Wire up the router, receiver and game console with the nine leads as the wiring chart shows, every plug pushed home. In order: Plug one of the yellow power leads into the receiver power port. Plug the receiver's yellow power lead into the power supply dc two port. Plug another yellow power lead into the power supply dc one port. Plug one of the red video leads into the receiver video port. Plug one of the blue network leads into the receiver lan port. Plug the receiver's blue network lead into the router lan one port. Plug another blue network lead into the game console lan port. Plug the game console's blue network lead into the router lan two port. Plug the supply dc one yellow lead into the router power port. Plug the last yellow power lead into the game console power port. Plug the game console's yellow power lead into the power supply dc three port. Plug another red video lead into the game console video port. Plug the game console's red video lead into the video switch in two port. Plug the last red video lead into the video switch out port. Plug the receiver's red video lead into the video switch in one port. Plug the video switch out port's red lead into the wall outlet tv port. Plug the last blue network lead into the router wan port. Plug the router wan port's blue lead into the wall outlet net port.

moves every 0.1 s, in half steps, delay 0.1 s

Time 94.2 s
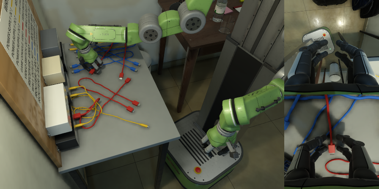C551 R439706459509598518589500454019t519482647i518517646m482521646r482481646e510640450 L569698341499600500402499480020t518518647i518482647m482482647r482518647e633647382

Rt500505500i500495500
Rt500505500i500495500r500504500
Rt500504500i500495500m500496500r500504500
Rt500505500i500495500m500496500
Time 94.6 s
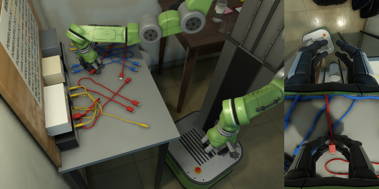C551 R439706459509598518589500454008t519488646i518512646m482519646r482484646e510640450 L569698341499600500402500480020t518518647i518482647m482482647r482518647e633647382

Rt500505500i500495500m500500501r500499500
Rt500504500i500495500m500500501
Rt500504498i500493497m500492498r500507498
Rt500517490i500475484m500472487r500528487
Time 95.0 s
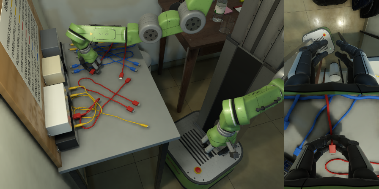C551 R439706459509598518589500454000t519494647i518507647m482519646r482485646e510640450 L569698341499600500402500480020t518518647i518482647m482482647r482518647e633647382

R503506501t500512493i500481489m500479492r500521491
R503500501t500525484i500464474m500461478r500538477
R507492500502498499500t500537470i500451452m500447457r500551455
R519484497502492499500t500538467i500450448m500446453r500553451
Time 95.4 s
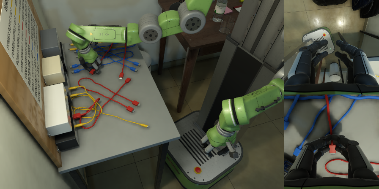C551 R439706459510598518589500455000t519496645i518505645m482516645r482487645e510640450 L568698341500600500402500480020t518518647i518482647m482482647r482518647e633647382

R533480492500484500500t500537468m500447454
R551486490500478500500r500553452
R563492487500472500500t500536470i500450449
R569498485500470500500
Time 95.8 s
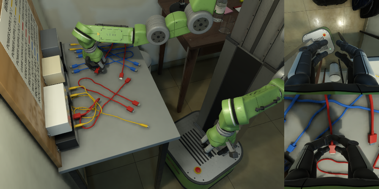C551 R449703457506598520595500469000t519497644i518505645m482516645r482487645e522643449 L569698341500600500402500480020t518518647i518482647m482482647r482518647e633647382

R567500485500470500500
R557506488500476500500
R548510490499484498500
R534512494501492497500
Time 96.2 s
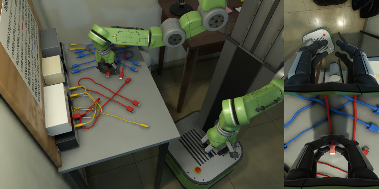C551 R460704454502598520599501486000t519497644i518505645m482516645r482487645e534645449 L569698341500600500402500480020t518518647i518482647m482482647r482518647e633647382

R519510497
R509506499
hold
hold
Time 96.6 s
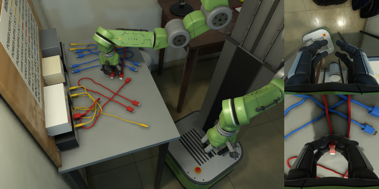C551 R464706453503598521599500488000t519497644i518505645m482516645r482487645e539646449 L569698341500600500402500480020t518518647i518482647m482482647r482518647e633647382

R500500500i500451450m500448455r500552453
Rt500525481i500460467m500456470r500543469
Rt500502496i500489492m500481492r500517492e503492501
Rt500484502i500513501m500503501r500494501
Rt500484502i500518502m500506501r500491501
Rt500487503m500507501r500491501
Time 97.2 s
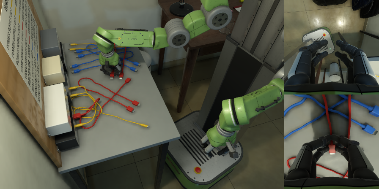C551 R464706453503598521599500488005t519488645i518509644m482517646r482483646e538646449 L569698341500600500402500480020t518518647i518482647m482482647r482518647e633647382

Ri500509501r500494500
Rm500502500r500499500
hold
Rm500499500
hold
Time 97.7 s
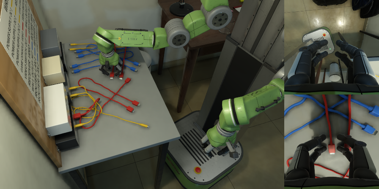C551 R464706453503598521599500488027t519479647i518522646m482522646r482478647e539646449 L569698341500600500402500480020t518518647i518482647m482482647r482518647e633647382

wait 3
R503498501
hold
hold
R500498500
R500496500
R502492499
R503488501497500502500
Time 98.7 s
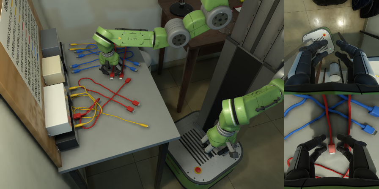C551 R464706453503598521599500488027t519479647i518522646m482522646r482478647e538646449 L569698341500600500402500480020t518518647i518482647m482482647r482518647e633647382

R503478505487500502500
R502472511478500503500
R502476511473500503500
R502486511475500502500
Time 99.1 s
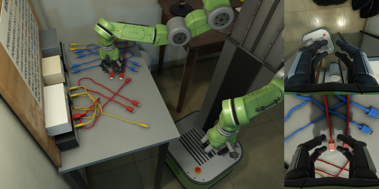C551 R464701454501600509599500488027t519479647i518522646m482522646r482478647e540644450 L569698341500600500402500480020t518518647i518482647m482482647r482518647e633647382

R502494506485500503500
hold
hold
hold
